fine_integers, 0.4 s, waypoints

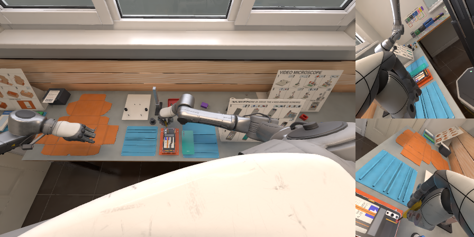R 503 -70 113, 0 2 -100, 42 91 2, 4, tips 17 42 133, 25 61 135, 7 62 134, -11 36 73. L 452 302 240, -9 -29 -95, 30 91 -30, 0, tips 23 -48 87, 19 -50 134, 6 -47 80, -11 -44 71. Base. Head -18 60. Camera 119 -19 835, 47 -16 -87, -31 -95 0
50298,-7031,11346,-6818,-30661,-345,408,1719,4163,13286,2541,6132,13453,693,6249,13448,-1054,3575,7276,45201,30178,23991,-4824,-30222,4645,0,2253,-4779,8653,1877,-5041,13408,622,-4665,7991,-1066,-4352,7107,0,0,0,-3152,10462

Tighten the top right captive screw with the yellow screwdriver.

50337,-7037,12335,-6694,-30684,-336,0,2081,6055,12529,2395,5244,13149,639,5263,12992,-1058,3668,7187,45176,30172,24017,-4900,-30188,4701,0,2300,-4784,8657,1762,-5127,13435,622,-4666,7983,-1064,-4353,7099,-32,12,2,-3127,10462
